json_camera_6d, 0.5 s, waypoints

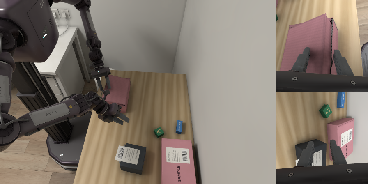R -70 145 940, 66 51 54, 74 -36 -57, 33. L -204 -25 1184, 27 96 12, -90 20 38, 48. Base. Camera 1014, 0 -62 -78
{"right": {"position": [-0.070, 0.145, 0.940], "rotation": [0.093, -0.780, 0.619, 0.741, -0.361, -0.566], "gripper": 0.033}, "left": {"position": [-0.204, -0.025, 1.184], "rotation": [-0.341, 0.213, -0.916, -0.901, 0.203, 0.383], "gripper": 0.048}, "base": [0.000, 0.000, 0.000]}

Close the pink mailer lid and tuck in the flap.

{"right": {"position": [-0.070, 0.145, 0.940], "rotation": [0.094, -0.780, 0.618, 0.741, -0.360, -0.567], "gripper": 0.033}, "left": {"position": [-0.214, -0.006, 1.210], "rotation": [-0.268, 0.202, -0.942, -0.946, 0.130, 0.297], "gripper": 0.062}, "base": [0.000, 0.000, 0.000]}
